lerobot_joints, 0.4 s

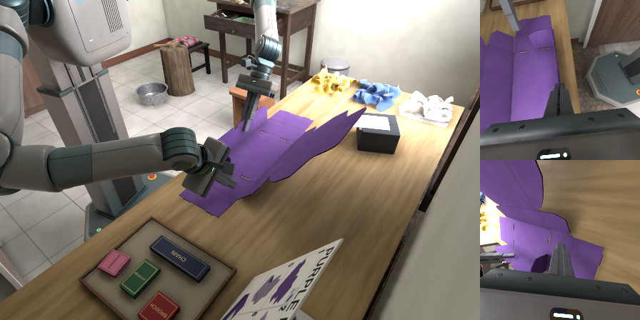R joints 52 45 -60 90 -91 66 -137, 651 -195 42, 10 57 -82, -15 -80 -58, 0. L joints 82 36 -107 98 107 -45 -51, 572 59 47, -10 -54 -84, -98 18 0, 3. Torso joints 735. Base. Camera 952 -718 617, -35 69 -63, 90 43 -4
{"right_j1.pos": 52.1, "right_j2.pos": 44.8, "right_j3.pos": -59.7, "right_j4.pos": 89.6, "right_j5.pos": -90.7, "right_j6.pos": 65.8, "right_j7.pos": -137.3, "right_grip.pos": 0, "left_j1.pos": 82.0, "left_j2.pos": 36.2, "left_j3.pos": -107.1, "left_j4.pos": 97.9, "left_j5.pos": 106.9, "left_j6.pos": -44.6, "left_j7.pos": -51.4, "left_grip.pos": 2, "t1.pos": 734.5, "forward.pos": 0.0, "left.pos": 0.0, "turn_left.pos": 0.0}

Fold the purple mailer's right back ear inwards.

{"right_j1.pos": 51.2, "right_j2.pos": 37.5, "right_j3.pos": -54.6, "right_j4.pos": 64.1, "right_j5.pos": -78.9, "right_j6.pos": 66.0, "right_j7.pos": -162.1, "right_grip.pos": 0, "left_j1.pos": 81.6, "left_j2.pos": 36.0, "left_j3.pos": -107.0, "left_j4.pos": 97.2, "left_j5.pos": 107.2, "left_j6.pos": -44.8, "left_j7.pos": -51.7, "left_grip.pos": 0, "t1.pos": 734.4, "forward.pos": 0.0, "left.pos": 0.0, "turn_left.pos": 0.0}
